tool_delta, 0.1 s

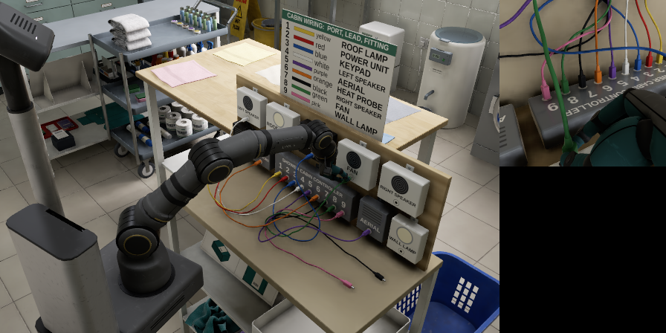R 271 843 1183, 82 58 4, -49 66 57, 1, tips 14 30 104, 15 48 106, 5 38 53. Base. Camera 1054, 0 56 83, 100 1 0

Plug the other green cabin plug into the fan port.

R496500504495500494499t502528485i505470482m500500500 B500500500
